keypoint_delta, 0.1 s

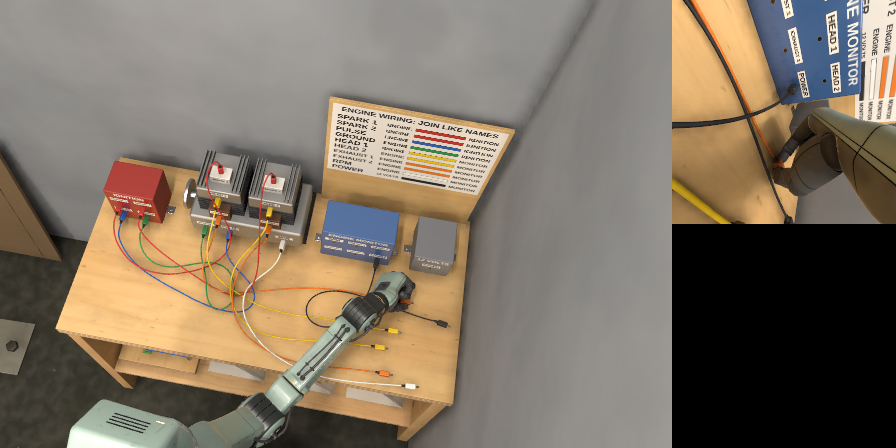R 296 1729 612, 61 78 -8, 16 -3 99, 0, tips 20 43 147, 22 70 148, 8 53 85, -13 49 75. Base. Camera 1746, 5 90 44, 100 -6 0

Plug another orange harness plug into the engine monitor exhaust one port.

R500502500500501500500501500t504529487i504472487m500500496r500500497 B500500500
